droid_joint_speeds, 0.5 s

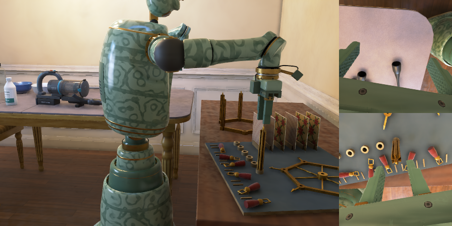R joints 97 105 -84 109 130 -114 51, 319 -559 190, 0 0 -100, -17 -99 0, 36. L joints 21 86 8 130 149 -135 62, 341 392 241, 1 -1 -100, -50 -87 0, 110. Torso joints 276. Base. Camera -174 -1359 435, 23 94 -25, 97 -24 1

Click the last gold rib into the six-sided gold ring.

[-0.03, 0.00, -0.14, -0.01, -0.16, 0.23, -0.13, 0.67, 0.00, 0.00, 0.00, 0.00, 0.00, 0.00, 0.00, 0.00, 0.000, 0.000, 0.000, 0.000]
